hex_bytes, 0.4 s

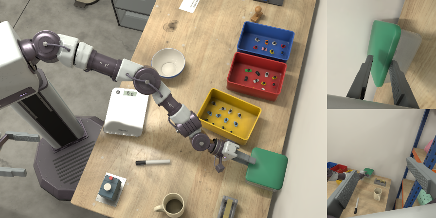R -429 943 310, 99 7 -8, -5 -36 -93, 104. L 231 1445 420, 88 37 -30, -35 93 12, 34. Camera 2401, -7 91 41, 100 8 0

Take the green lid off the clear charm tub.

7FB80280B8018008000008068197DA73C803800ABB
